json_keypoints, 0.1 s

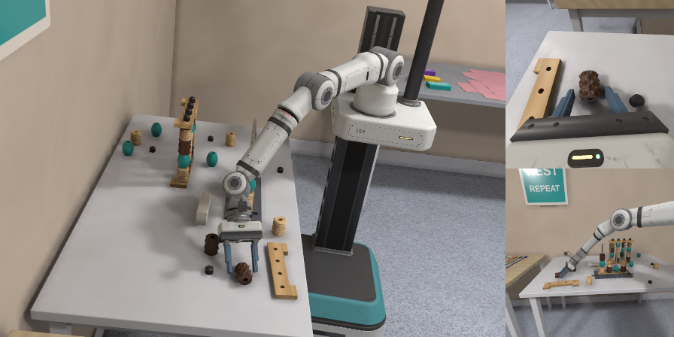R 783 -359 20, 70 23 -67, 31 -95 0, 57. Base. Camera 1951 -324 916, -89 -3 -46, -10 99 12
{"arm": {"points": [697.9, -386.7, 100.8, 770.4, -322.0, 20.5, 794.6, -395.6, 20.3]}, "base": [0.0, 0.0, 0.000]}

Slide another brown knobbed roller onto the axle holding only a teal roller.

{"arm": {"points": [698.0, -386.6, 101.2, 776.8, -341.0, 20.8, 788.5, -376.6, 20.7]}}
